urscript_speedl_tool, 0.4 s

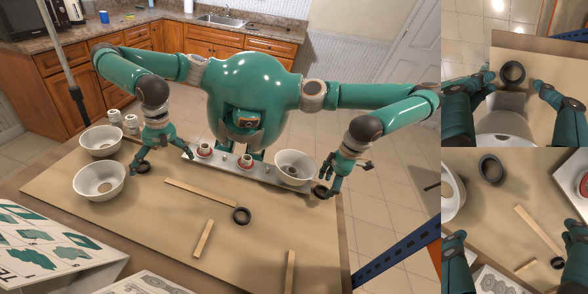R -128 464 441, 1 100 0, 86 -1 50, 126, tips 0 -87 138, 12 86 140, -12 86 139. L 400 520 444, 0 100 1, -26 1 -97, 63, tips 0 41 145, 12 -40 147, -12 -40 146. Base. Camera 1462, 6 65 75, 100 -9 0

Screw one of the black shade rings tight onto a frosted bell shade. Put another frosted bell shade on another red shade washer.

speedl(in_tool([0.106, -0.250, 0.017, 0.00, 0.00, 0.10]), a=5) # right
rq_move(0) # right
set_thumb([0.000, 0.000, 0.000]) # right
set_index([0.000, 0.000, 0.000]) # right
set_middle([0.000, 0.000, 0.000]) # right
speedl(in_tool([0.000, 0.000, 0.000, 0.00, 0.00, 0.00]), a=5) # left
rq_move(126) # left
set_thumb([0.000, 0.000, 0.000]) # left
set_index([0.000, 0.000, 0.000]) # left
set_middle([0.000, 0.000, 0.000]) # left
set_base([0.000, 0.000, 0.000])
